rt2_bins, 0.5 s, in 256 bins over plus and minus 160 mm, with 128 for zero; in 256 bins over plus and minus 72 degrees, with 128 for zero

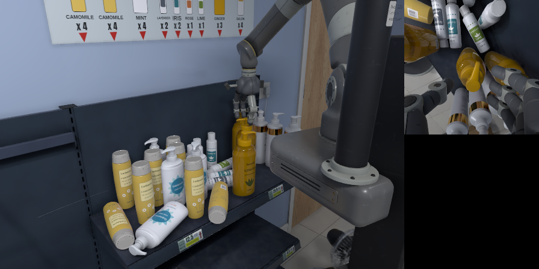R 628 -80 264, 4 -1 -100, 97 -25 5, 63, tips 0 -44 176, 30 42 178, 0 42 178, -30 42 178. Base. Camera -368 568 601, 86 -38 -33, -41 -91 -3

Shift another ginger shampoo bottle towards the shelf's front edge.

0 128 128 102 128 128 127 205 128 139 128 128 116 128 128 122 128 128 116 128 128 128 128
